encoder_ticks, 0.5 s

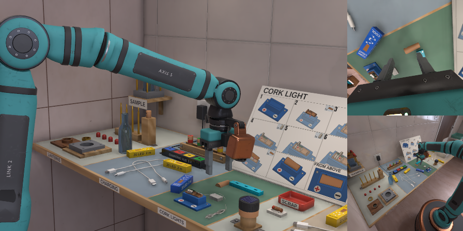R joints 44 2 108 0 70 81, 497 -417 58, 0 0 -100, 82 -58 0, 60. Camera -697 -794 491, 89 39 -22, 40 -91 1
2546,2076,3275,2049,2841,2973,60

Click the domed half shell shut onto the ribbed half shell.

2533,2106,3267,2048,2817,2826,60
